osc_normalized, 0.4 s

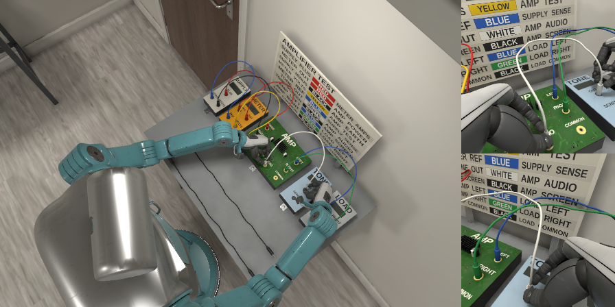R 621 -120 79, -5 53 -85, 100 9 -1, 2, tips 16 34 124, 16 59 125, 7 44 70. L 561 59 79, 0 -53 -85, -100 0 0, 1, tips 16 -35 124, 16 -58 125, 6 -44 71. Base. Camera 183 -246 1348, 21 29 -93, 81 -59 0

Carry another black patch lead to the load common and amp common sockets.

[-0.173, -0.125, 0.201, -0.118, -0.118, 0.076, 0.88, -0.002, -0.006, 0.005, 0.001, 0.001, 0.001, -0.006, 0.000, 0.009, -0.133, 0.186, 0.201, 0.145, -0.075, -0.055, 0.88, -0.003, 0.002, -0.003, 0.002, 0.002, -0.002, 0.000, 0.000, 0.008, 0.000, 0.000, 0.000]
